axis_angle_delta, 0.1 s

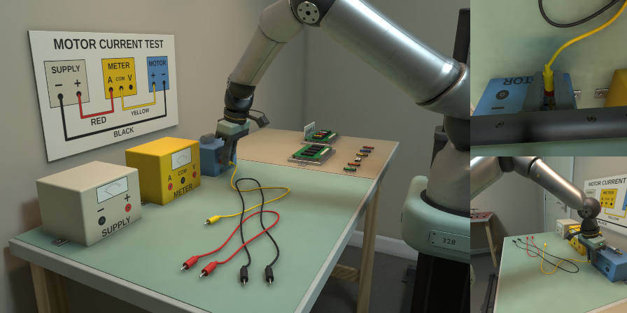R -27 -587 47, 0 -21 -98, 100 0 0, 12. Base. Camera 881 -62 363, -84 -46 -28, -48 88 -1

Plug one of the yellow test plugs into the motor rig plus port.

position: 0.0 -1.0 0.1; rotation: -0.98 0.19 0.03 0.6; gripper: 0.0
base: 0.0 0.0 0.0
